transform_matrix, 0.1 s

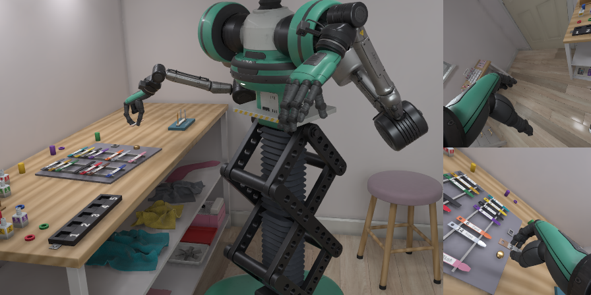R 206 -570 119, 1 -4 -100, 55 -83 4, 9, tips 15 35 124, 24 58 126, 7 60 125, -10 42 56, -22 42 51. L 322 404 333, 0 0 -100, -100 0 0, 96, tips 15 12 123, 21 -106 124, 4 -106 125, -13 -107 122, -28 -104 102. Base. Camera 1012 1027 576, -58 -75 -31, -79 62 -4
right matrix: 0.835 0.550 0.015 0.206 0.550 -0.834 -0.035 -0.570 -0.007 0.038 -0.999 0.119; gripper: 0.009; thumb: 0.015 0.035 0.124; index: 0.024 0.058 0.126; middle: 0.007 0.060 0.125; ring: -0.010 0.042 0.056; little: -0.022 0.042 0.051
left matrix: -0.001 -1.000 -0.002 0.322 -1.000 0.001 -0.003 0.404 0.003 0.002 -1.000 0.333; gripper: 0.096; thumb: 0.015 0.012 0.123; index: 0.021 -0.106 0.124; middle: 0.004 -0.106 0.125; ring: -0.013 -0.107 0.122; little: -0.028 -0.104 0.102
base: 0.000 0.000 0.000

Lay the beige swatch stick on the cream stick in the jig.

right matrix: 0.830 0.557 0.015 0.160 0.557 -0.830 -0.035 -0.599 -0.007 0.038 -0.999 0.118; gripper: 0.000; thumb: 0.017 0.053 0.117; index: 0.022 0.049 0.123; middle: 0.006 0.052 0.122; ring: -0.011 0.042 0.057
left matrix: -0.001 -1.000 -0.002 0.322 -1.000 0.001 -0.002 0.404 0.002 0.002 -1.000 0.333
